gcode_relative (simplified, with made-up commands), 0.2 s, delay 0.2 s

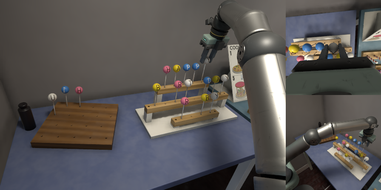R 685 -329 250, 22 0 -98, -1 -100 0, 33. Base. Camera 45 266 543, 78 -35 -52, -37 -93 6

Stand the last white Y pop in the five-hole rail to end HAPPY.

G91 G1 X0.0 Y1.0 Z-7.9 A-0.5 B0.0 C-0.5 S31.1
